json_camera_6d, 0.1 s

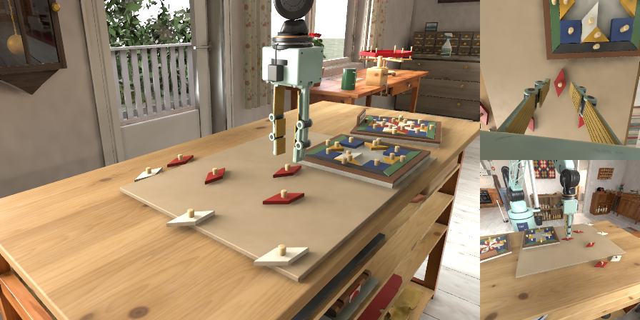R 122 -29 915, 2 94 35, 61 27 -74, 56. Camera 1198, -2 -94 -35
{"arm": {"position": [0.122, -0.029, 0.915], "rotation": [0.790, -0.224, 0.571, 0.613, 0.266, -0.744], "gripper": 0.056}}

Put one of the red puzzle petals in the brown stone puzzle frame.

{"arm": {"position": [0.122, -0.026, 0.917], "rotation": [0.790, -0.223, 0.571, 0.613, 0.266, -0.744], "gripper": 0.028}}
